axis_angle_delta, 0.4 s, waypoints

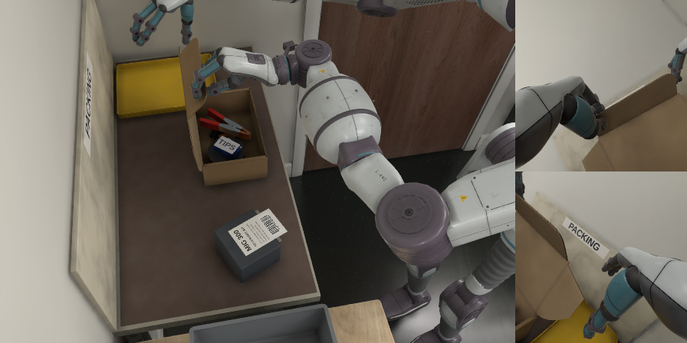R 603 -721 1028, 42 7 -90, 89 16 43, 119, tips 22 -13 152, 30 130 153, 6 130 154. L 598 -432 1089, 74 -19 -64, -62 16 -77, 0, tips 22 -51 151, 31 -68 155, 5 -69 154. Base. Camera 835 374 1888, -25 -55 -80, -91 42 0

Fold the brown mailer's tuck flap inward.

right position: 0.2 -0.1 0.0; rotation: 0.79 -0.62 0.04 0.1; thumb: 0.0 0.0 0.0; index: 0.1 0.0 0.1; middle: 0.0 0.1 0.0
left position: 1.4 -0.4 -4.6; rotation: -0.25 -0.97 0.01 16.3; thumb: 0.2 -1.0 -0.4; index: -0.2 1.3 -0.5; middle: 0.1 0.6 -0.2
base: 0.0 0.0 0.0
